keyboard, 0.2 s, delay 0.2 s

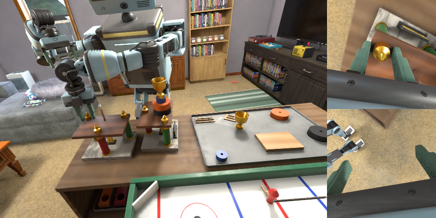R -518 161 800, 19 97 -17, -66 0 -75, 110. L -366 350 564, 0 100 0, 98 0 19, 37. Base. Camera 1301, -5 52 85, 100 10 0

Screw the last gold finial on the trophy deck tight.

L> f1 q12
